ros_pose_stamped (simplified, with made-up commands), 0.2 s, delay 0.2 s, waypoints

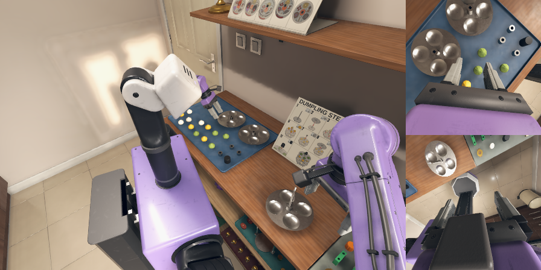R 369 -209 398, 0 0 -100, 0 -100 0, 94. L 403 570 140, 35 -35 -87, -71 -71 -1, 50. Base. Camera 67 -373 863, 18 73 -66, 94 -32 -10
right_pose: {position: {x: 0.3694, y: -0.2090, z: 0.3982}, orientation: {x: -1.000, y: -0.001, z: 0.000, w: 0.001}}
right_gripper: {position: 0.0940}
left_pose: {position: {x: 0.4028, y: 0.5700, z: 0.1403}, orientation: {x: 0.892, y: -0.372, z: 0.237, w: 0.096}}
left_gripper: {position: 0.0502}
base: {forward: 0.0000, left: 0.0000, turn_left: 0.000}

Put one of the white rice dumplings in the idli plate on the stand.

right_pose: {position: {x: 0.3694, y: -0.2093, z: 0.3981}, orientation: {x: -1.000, y: -0.001, z: -0.001, w: 0.001}}
left_pose: {position: {x: 0.3329, y: 0.6822, z: 0.0789}, orientation: {x: 0.884, y: -0.414, z: 0.198, w: 0.092}}
base: {forward: -0.0005, left: 0.0000, turn_left: 0.000}
